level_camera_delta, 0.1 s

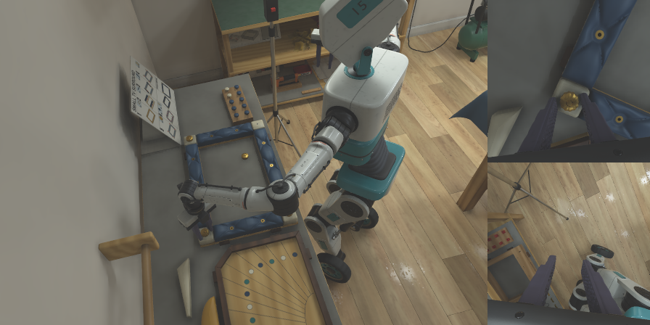R 274 1065 1460, -1 100 0, 92 1 -39, 44. L -265 1182 668, 0 100 0, 71 0 70, 40. Base. Camera 1242, -8 76 64, 99 10 0

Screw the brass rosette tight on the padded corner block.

L500500500500500500460 B500500500
